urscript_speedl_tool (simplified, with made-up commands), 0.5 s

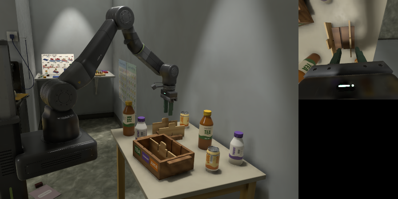R 111 396 1248, 0 100 -1, -38 1 92, 44. Base. Camera 525, 1 25 97, 100 -2 0

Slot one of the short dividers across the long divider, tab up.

speedl(in_tool([-0.009, 0.015, 0.014, 0.00, 0.00, 0.03]), a=5)
rq_move(152)
set_base([0.000, 0.000, 0.000])
